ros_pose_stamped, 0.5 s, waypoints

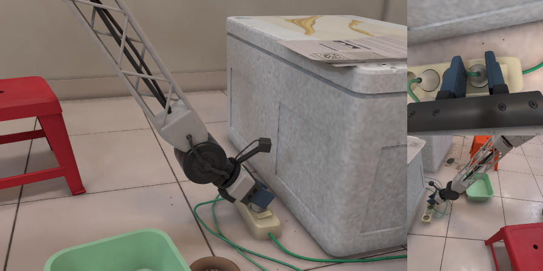R 786 -825 71, 54 -57 -62, -72 -69 0, 29. Camera 31 -1067 548, 82 42 -39, 47 -88 2
pose: {position: {x: 0.7862, y: -0.8250, z: 0.0710}, orientation: {x: 0.827, y: -0.353, z: 0.402, w: 0.171}}
gripper: {position: 0.0289}

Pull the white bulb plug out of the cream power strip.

pose: {position: {x: 0.7880, y: -0.8266, z: 0.0633}, orientation: {x: 0.826, y: -0.354, z: 0.402, w: 0.174}}
gripper: {position: 0.0001}
